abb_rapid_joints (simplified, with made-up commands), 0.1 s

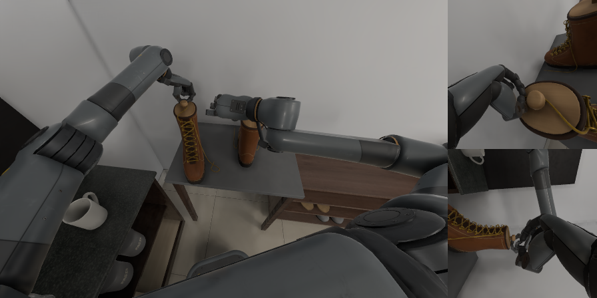R joints 21 83 -33 139 18 -20 13, 541 -120 320, 81 9 -58, 15 92 36, 4, tips 17 32 107, 25 61 109, 6 44 75, -13 40 66. L joints 80 21 -49 49 81 -66 -22, 739 -18 257, 1 0 -100, -52 86 0, 0, tips 17 -40 108, 24 -51 109, 6 -44 66, -13 -41 59. Torso joints 634. Base. Camera 124 -21 630, 62 -17 -76, -27 -96 0
T_ROB_R: MoveAbsJ [21.1,82.9,-33.3,138.9,18.0,-20.5,12.5], v10, fine, tool0;
T_ROB_R: g_MoveTo 4.3;
T_ROB_R: Set_thumb [17.5,31.6,107.3];
T_ROB_R: Set_index [25.2,61.0,109.0];
T_ROB_R: Set_middle [5.6,43.8,74.6];
T_ROB_R: Set_ring [-13.1,40.1,66.3];
T_ROB_L: MoveAbsJ [80.0,21.0,-49.0,49.3,81.3,-66.4,-21.9], v10, fine, tool0;
T_ROB_L: g_MoveTo 0.0;
T_ROB_L: Set_thumb [16.8,-39.7,107.6];
T_ROB_L: Set_index [24.2,-50.6,109.3];
T_ROB_L: Set_middle [5.6,-44.1,66.3];
T_ROB_L: Set_ring [-13.3,-40.9,59.1];
Set_torso [633.7];
Set_base [0.0,0.0,0.0];

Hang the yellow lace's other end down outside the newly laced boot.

T_ROB_R: MoveAbsJ [21.2,82.9,-33.3,138.9,18.0,-20.5,12.5], v10, fine, tool0;
T_ROB_R: g_MoveTo 4.7;
T_ROB_R: Set_thumb [17.4,31.7,107.3];
T_ROB_R: Set_index [25.3,60.9,109.1];
T_ROB_R: Set_middle [5.6,43.8,74.7];
T_ROB_R: Set_ring [-13.3,40.8,66.8];
T_ROB_L: MoveAbsJ [80.2,21.1,-48.9,49.3,81.3,-66.6,-21.8], v10, fine, tool0;
T_ROB_L: Set_thumb [17.7,-43.6,106.1];
T_ROB_L: Set_index [23.2,-45.7,105.9];
T_ROB_L: Set_middle [5.6,-44.1,65.1];
T_ROB_L: Set_ring [-13.2,-41.2,58.1];
